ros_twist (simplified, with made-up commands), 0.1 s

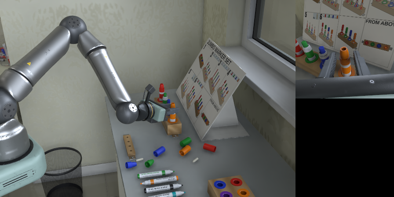R 615 -173 103, 96 3 -29, 3 -100 0, 35. Base. Camera -209 -1051 763, 56 69 -46, 77 -64 -2

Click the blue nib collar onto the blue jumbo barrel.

twist: {linear: {x: -0.020, y: -0.003, z: 0.018}, angular: {x: 0.00, y: 0.12, z: 0.00}}
gripper: {position: 0.035}
cmd_vel: {linear: {x: 0.000, y: 0.000}, angular: {z: 0.00}}
